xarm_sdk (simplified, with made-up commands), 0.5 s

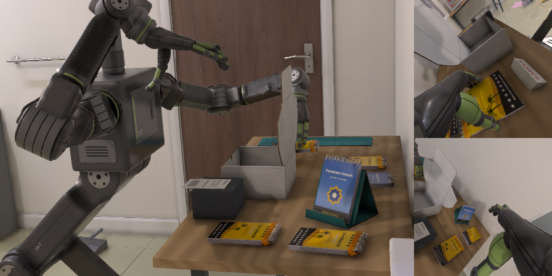R 322 -267 365, 18 9 -98, 88 43 20, 96, tips 15 -36 106, 21 130 107, 4 130 108, -13 131 104, -30 124 84. L 448 367 61, -1 1 -100, -4 100 1, 96, tips 19 5 125, 22 -107 124, 4 -105 126, -12 -106 121, -28 -110 98. Base. Camera 716 -1463 539, -28 93 -23, 96 27 -7
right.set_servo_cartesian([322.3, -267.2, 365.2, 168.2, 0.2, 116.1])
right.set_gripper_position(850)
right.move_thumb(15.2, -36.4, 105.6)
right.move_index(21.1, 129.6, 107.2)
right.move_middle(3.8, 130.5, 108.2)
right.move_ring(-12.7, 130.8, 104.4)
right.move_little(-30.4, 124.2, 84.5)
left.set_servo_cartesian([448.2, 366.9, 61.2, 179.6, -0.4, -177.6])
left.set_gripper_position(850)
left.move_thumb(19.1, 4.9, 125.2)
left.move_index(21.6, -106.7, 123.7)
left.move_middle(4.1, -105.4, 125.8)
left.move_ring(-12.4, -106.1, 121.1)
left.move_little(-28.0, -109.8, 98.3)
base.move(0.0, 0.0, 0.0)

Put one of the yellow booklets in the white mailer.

right.set_servo_cartesian([320.4, -266.5, 365.8, 168.2, 0.3, 116.1])
right.move_middle(3.8, 130.6, 108.1)
right.move_ring(-12.6, 130.8, 104.4)
right.move_little(-30.3, 125.0, 84.2)
left.set_servo_cartesian([368.3, 318.9, 114.9, 179.6, -0.3, -178.8])
left.set_gripper_position(720)
left.move_thumb(19.4, -19.8, 127.3)
left.move_index(22.0, -97.1, 126.3)
left.move_middle(4.0, -96.8, 126.5)
left.move_ring(-12.5, -105.1, 121.4)
left.move_little(-28.1, -110.4, 98.5)
